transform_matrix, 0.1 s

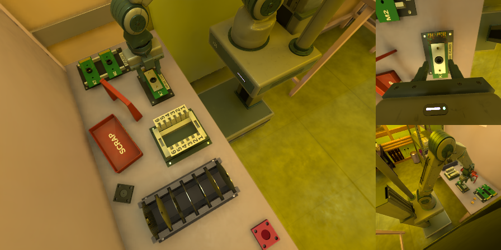R 488 1 927, 1 -1 -100, -100 -1 -1, 50. Base. Camera 546 428 1440, -15 -35 -93, -88 47 -4
matrix: 0.008 -1.000 0.005 0.488 -1.000 -0.008 -0.010 0.001 0.010 -0.005 -1.000 0.927; gripper: 0.050
base: 0.000 0.000 0.000

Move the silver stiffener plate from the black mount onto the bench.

matrix: 0.008 -1.000 0.005 0.486 -1.000 -0.008 -0.010 0.002 0.010 -0.005 -1.000 0.916
